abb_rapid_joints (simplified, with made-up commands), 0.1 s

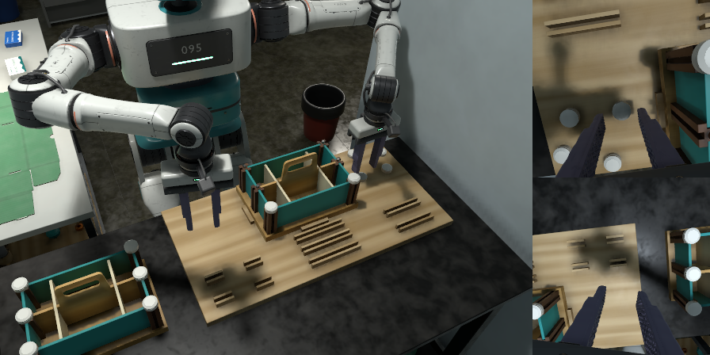R joints 105 20 -96 78 -76 92 -112, 514 -82 217, 0 0 -100, -17 -99 0, 44. L joints 106 86 -117 117 -94 80 36, 354 415 73, 0 0 -100, 9 -100 0, 48. Torso joints 299. Base. Camera 1124 -184 986, -64 25 -72, 34 94 2
T_ROB_R: MoveAbsJ [105.2,19.5,-96.0,78.3,-76.0,92.1,-112.2], v10, fine, tool0;
T_ROB_R: g_MoveTo 44.1;
T_ROB_L: MoveAbsJ [105.7,85.9,-116.5,116.8,-94.0,80.0,36.3], v10, fine, tool0;
T_ROB_L: g_MoveTo 47.6;
Set_torso [299.0];
Set_base [0.0,0.0,0.0];

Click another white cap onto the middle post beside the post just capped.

T_ROB_L: MoveAbsJ [105.2,85.7,-116.8,116.7,-94.4,79.1,36.5], v40, fine, tool0;
